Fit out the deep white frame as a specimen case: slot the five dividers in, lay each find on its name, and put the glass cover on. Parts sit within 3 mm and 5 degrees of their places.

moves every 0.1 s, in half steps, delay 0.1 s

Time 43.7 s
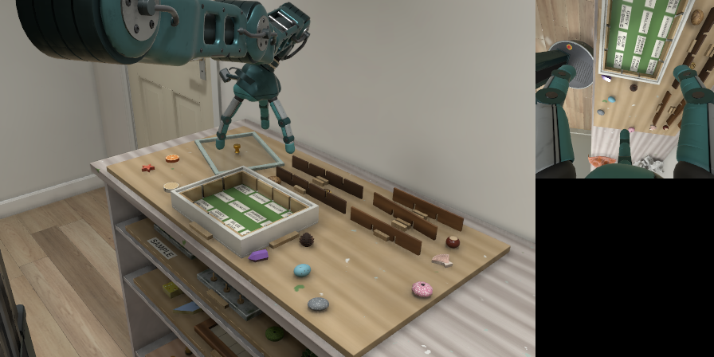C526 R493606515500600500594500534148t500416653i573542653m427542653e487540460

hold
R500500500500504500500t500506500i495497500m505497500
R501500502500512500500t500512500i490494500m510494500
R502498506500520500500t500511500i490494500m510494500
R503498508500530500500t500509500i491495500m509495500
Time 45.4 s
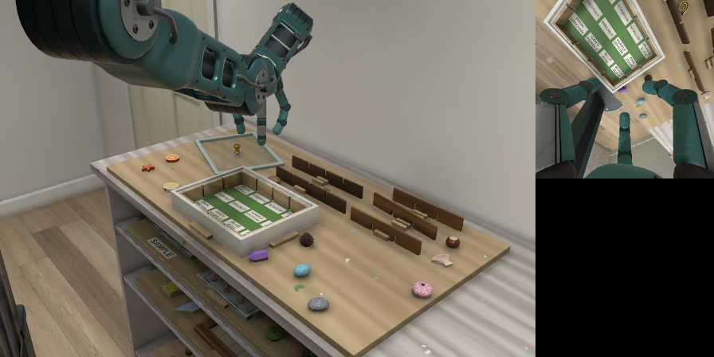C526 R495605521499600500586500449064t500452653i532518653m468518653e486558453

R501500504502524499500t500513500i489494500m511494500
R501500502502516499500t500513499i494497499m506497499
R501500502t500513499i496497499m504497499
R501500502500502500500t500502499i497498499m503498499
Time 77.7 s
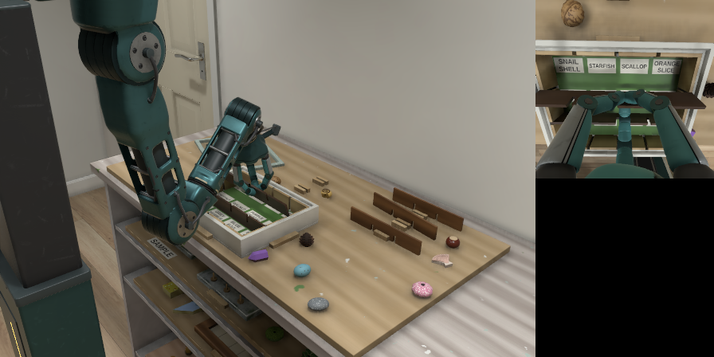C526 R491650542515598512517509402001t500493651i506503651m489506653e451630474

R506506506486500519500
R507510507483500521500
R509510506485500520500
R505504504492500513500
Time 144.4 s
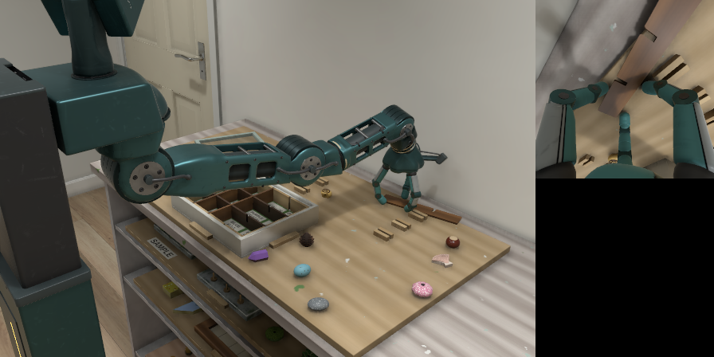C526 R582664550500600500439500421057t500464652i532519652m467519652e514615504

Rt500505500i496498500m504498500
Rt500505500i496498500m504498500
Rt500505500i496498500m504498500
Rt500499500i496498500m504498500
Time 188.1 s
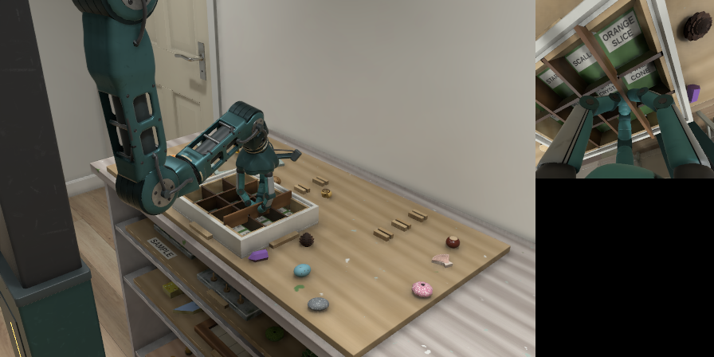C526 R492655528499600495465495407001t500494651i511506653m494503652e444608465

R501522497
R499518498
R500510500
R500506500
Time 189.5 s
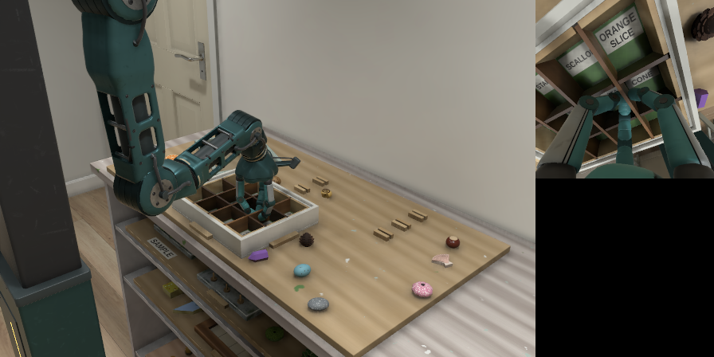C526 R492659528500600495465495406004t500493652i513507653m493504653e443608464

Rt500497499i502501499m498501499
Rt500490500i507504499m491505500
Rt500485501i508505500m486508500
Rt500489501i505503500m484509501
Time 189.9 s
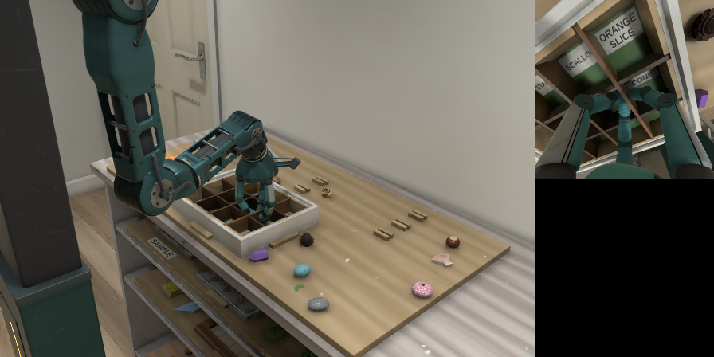C526 R492659528500600495465495406010t500488651i515509652m491505651e443608464

Rt500491502i501501500m484510502
Rt500491503m483510504
Rt500490503m482510505
Rt500490503m482510505
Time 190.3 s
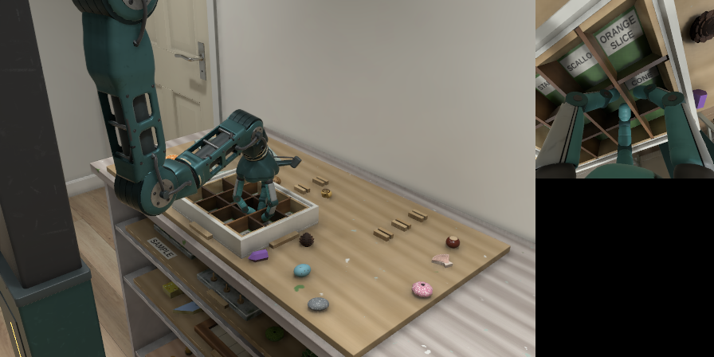C526 R493659528500600495465496407021t500482650i520512652m487508648e444608465

Rt500490503m483510505
R497496499t500490503m483510506
R497476499t500489504m482510507
R489452505500496500500
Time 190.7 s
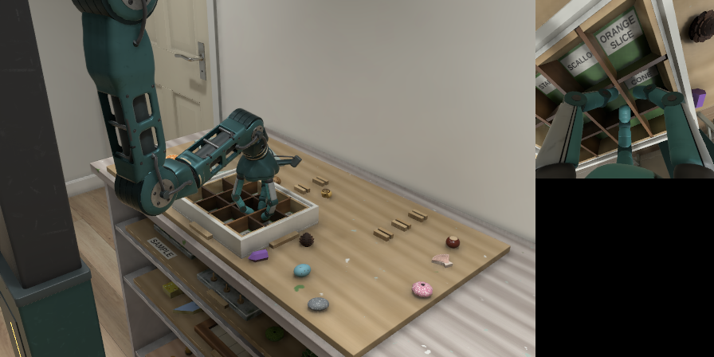C526 R492658528500600495465495406027t500479651i520511652m481511650e444608465

R478428517500492500500t500494502
R460432534500484500500t500503499m503498500
R438462551501472502500t500506498m511494498
R423488564501466502500t500507498m512493497
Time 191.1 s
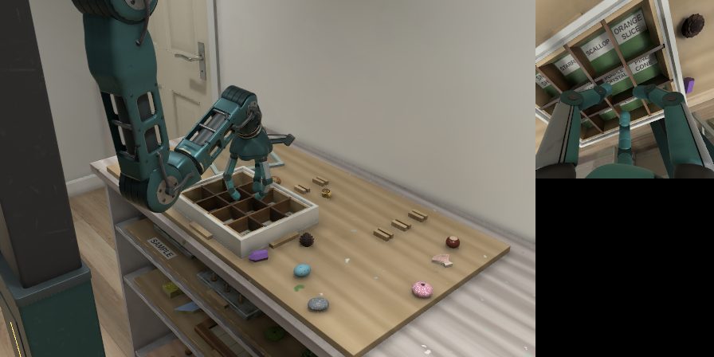C526 R488645532501600495471496404043t500471654i520511652m468519656e445608467

R419498569501464502500
R419500569501464502500m504497498
R421500568504464502500
R419500567504464502500m501499500
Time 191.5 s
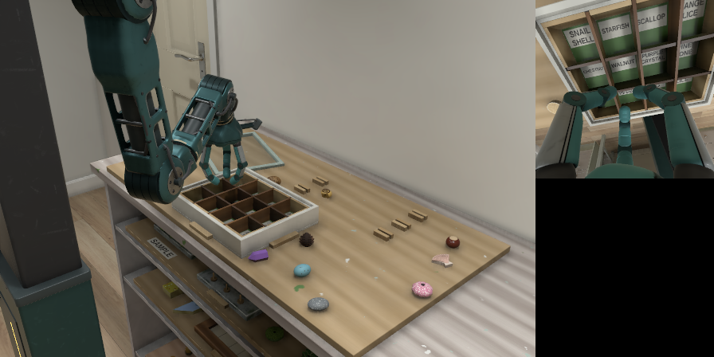C526 R470643546501600496498496400030t500477653i520511652m479512653e446608474

R419500567502464503500
R418500568502464503500
R421500568504466502500
R421500568504466502500
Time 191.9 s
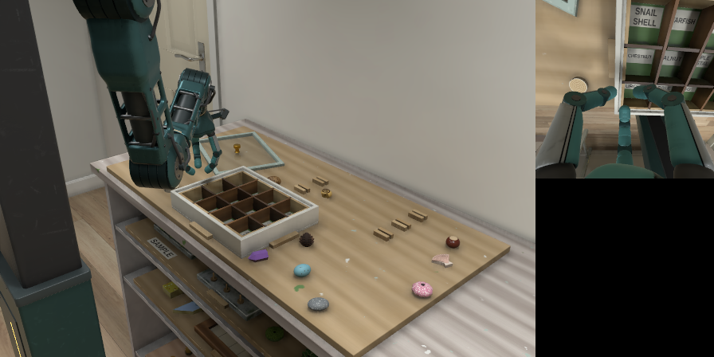C526 R452644561501600497525497403029t500478652i520511652m480511653e445606484

R421500568501464502500
R428508561501466502500
R440524550504474502500
R459536532504484502500
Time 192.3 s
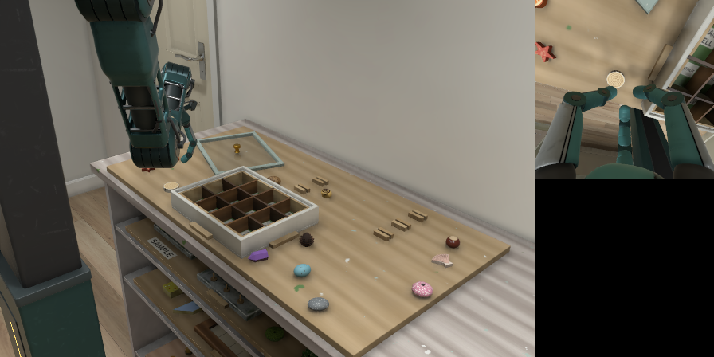C526 R435644576501600498550498413029t500478652i520511652m481511653e442601497

R483534514501492502500
R497524502
hold
R502502499
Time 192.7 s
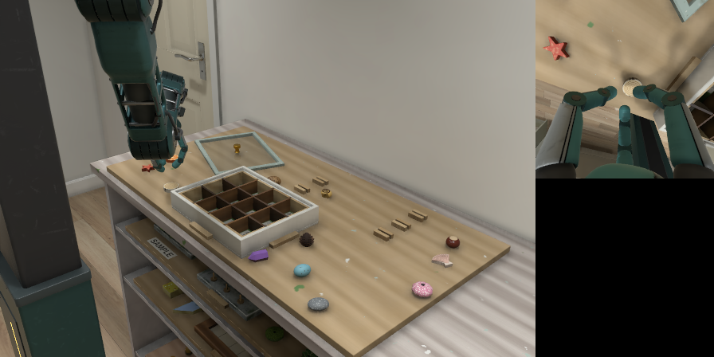C526 R429651581500600499557499418029t500478652i520511652m481511653e441599501

hold
hold
hold
Rt500503500i499500501m500500501
Rt500515501i498499503m505497501
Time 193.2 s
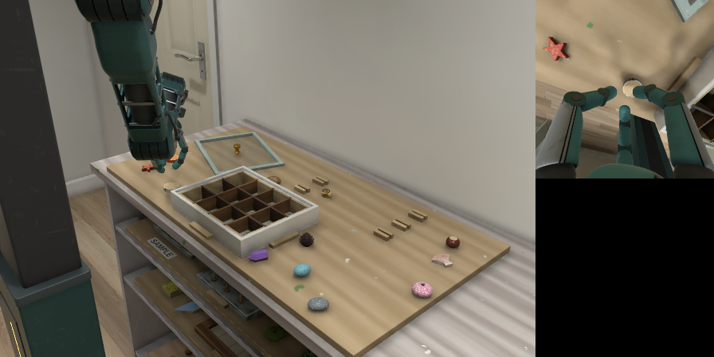C526 R430651581500600500557500418029t500478652i520511652m480511653e441599500

Rt500535496i497498507m503498506
Rt500547487i496498508m503498508
Rt500541483
hold
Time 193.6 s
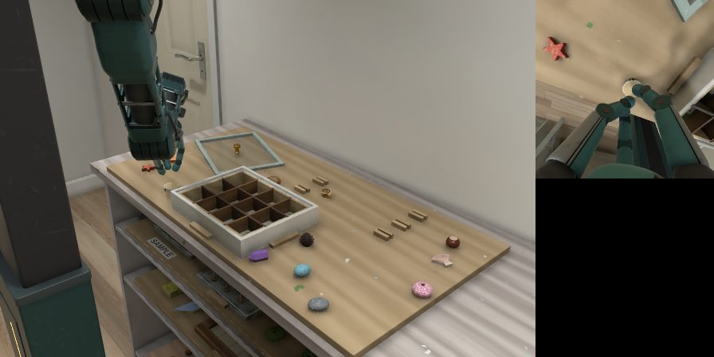C526 R430651581500600500557500418024t500518647i519511661m482511661e441599500

Ri497498500
Rt500504496
Rt500502498
Ri507504500m493504500
hold
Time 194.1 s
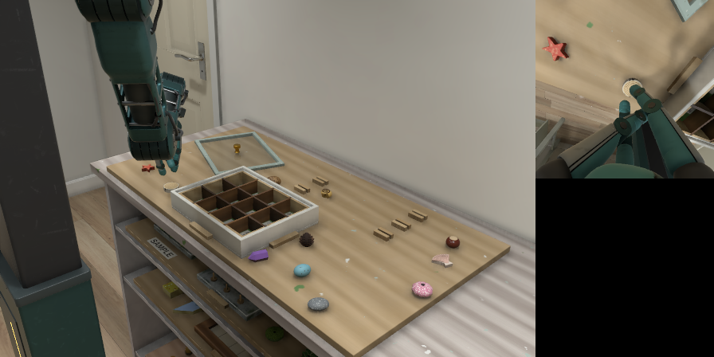C526 R430651581500600500557500418031t500535635i515509662m484509662e441599500

Ri507504500m493504500
Ri507504500m493504500
Ri507504499m493504499
Ri507504499m493504499
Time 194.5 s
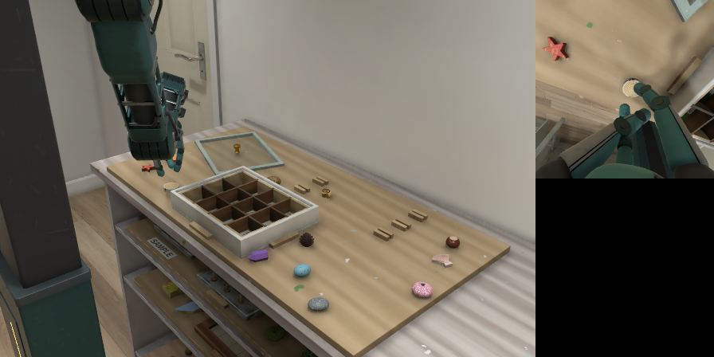C526 R430651581500600500557500418042t500535635i523513661m477513661e441599500

Ri507504499m493504499
Ri507504499m493504499
Ri507504498m493504498
Ri507504498m493504498
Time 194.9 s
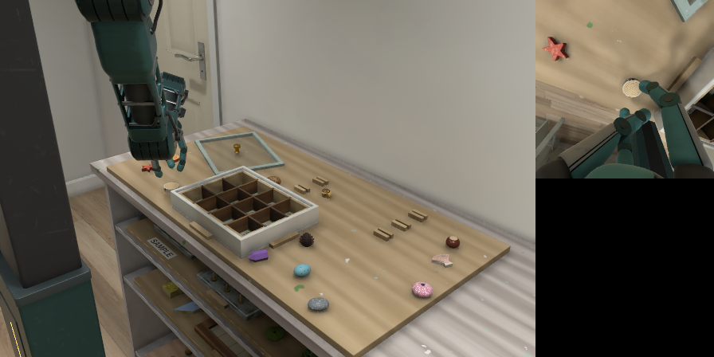C526 R430651581500600500557500418054t500535635i531518660m469518660e441599500

Ri507504498m493504498
Ri507504498m493504497
Ri507504497m493504497
Ri507504497m493504497
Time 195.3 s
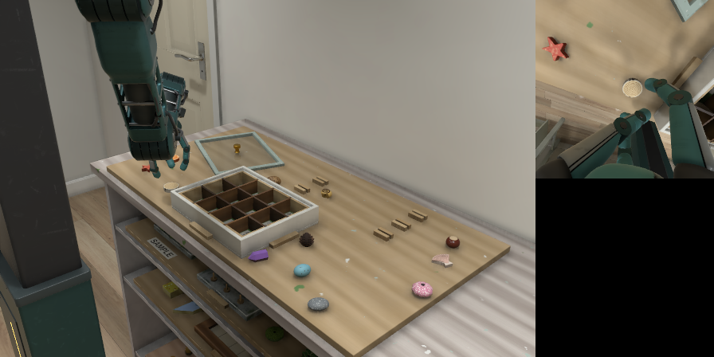C526 R430651581500600500557500418066t500535635i538522658m461522658e441599500

Ri507504497m494503497
Ri504502497m497502497
Ri501501498m499500498
hold
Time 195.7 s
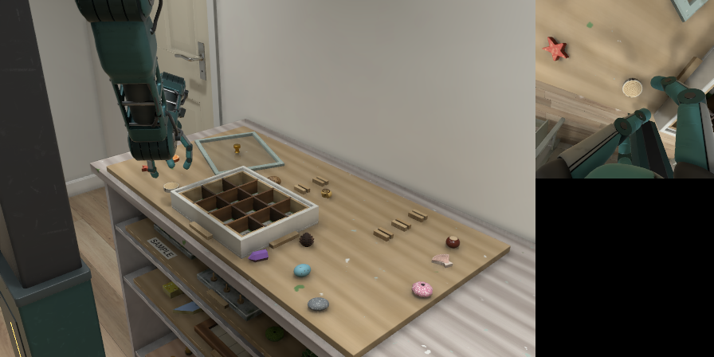C526 R430651581500600500557500418077t500535635i545526654m455526654e441599500

hold
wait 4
R499512498
R501524497
R501532497502498499500
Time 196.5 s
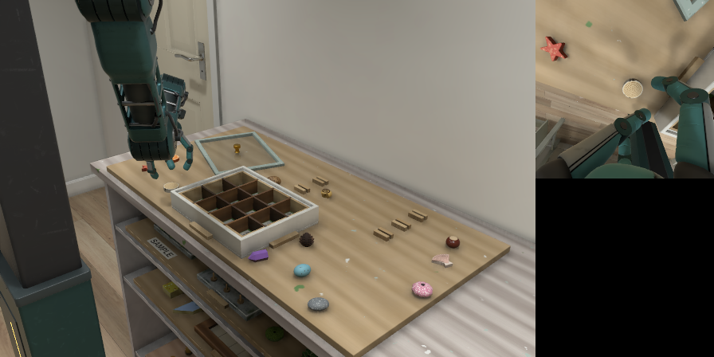C526 R430653580500600499557499417076t500535635i545526653m455526653e441599500

R501534497
R499528498
R499518498
R500510500
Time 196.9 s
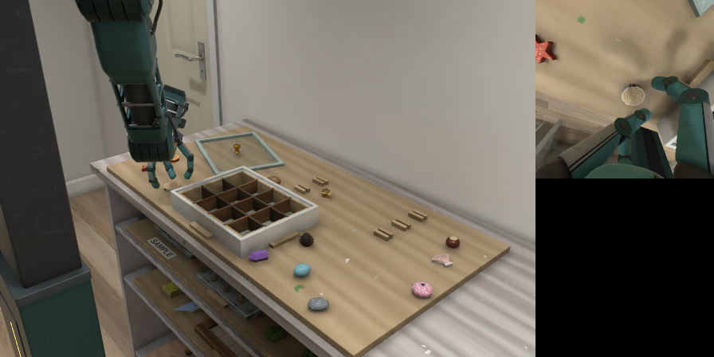C526 R430660580501600500557500418076t500535635i545526653m455526653e441600499

hold
hold
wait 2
Ri482490508m518490508
Ri470483509m530483509
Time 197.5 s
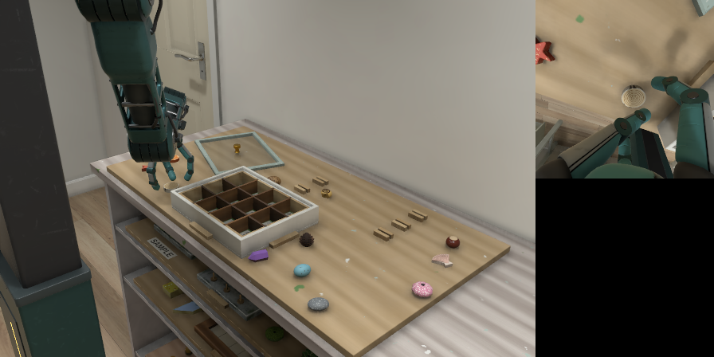C526 R430660580501600500557500418076t500535635i545526653m455526653e441600499

hold
hold
Ri490494498
Ri493496499m510494498
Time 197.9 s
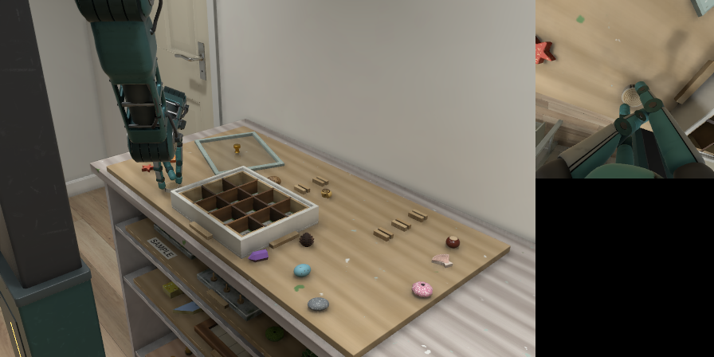C526 R430660580501600500557500418041t500535635i522513663m478513663e441600499

Ri495497499
Ri493496498
R500504500i491495497m507496498
hold
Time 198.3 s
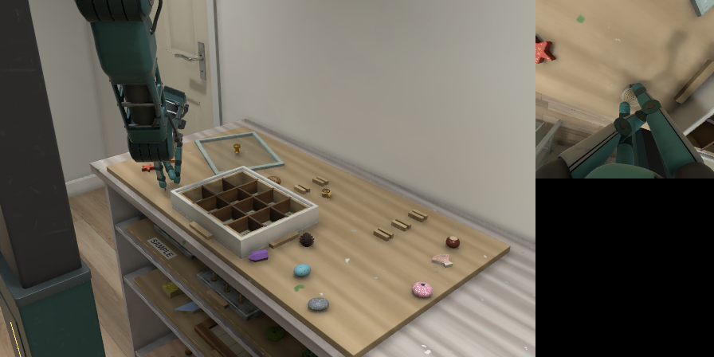C526 R430660580501600500557500418037t500535635i520512663m480511663e441600500

R500502500m508495498
R499500498i490494497m510494497
R499498498m511494497
R500496500i489494497
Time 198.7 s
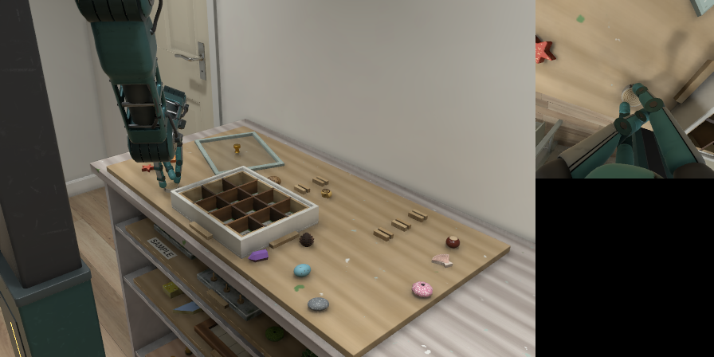C526 R430660580501600500557500418038t500535635i520512663m480512663e441600499

R500494500m513493496
R500492500i488493496m513492496
R500488500i487493496m514492496
R500480500i486492496m515491495
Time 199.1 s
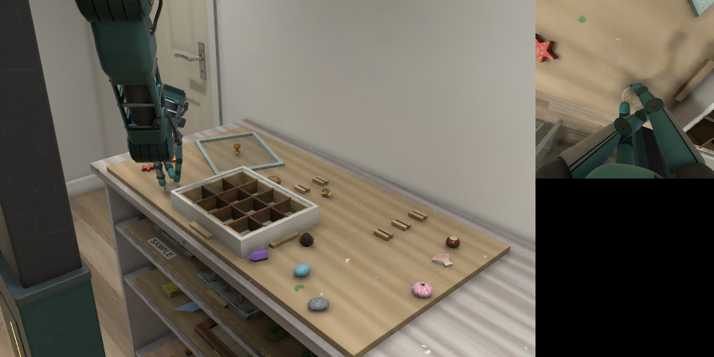C526 R430658580501600500557500418038t500535635i521512663m480511663e441600499

R500468500
R503458498m516491495
R517444482500506500500i484491495m516491494
R533438463500512500500i482490494m516490494
